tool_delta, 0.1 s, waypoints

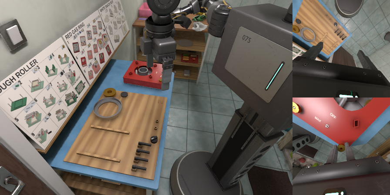R 145 648 1085, 1 100 0, -57 1 82, 23. L 32 292 413, 0 100 0, 33 0 -94, 110. Base. Camera 779, 0 69 73, 100 0 0

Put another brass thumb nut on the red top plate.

R482516510499499500477 L499500500 B500500501
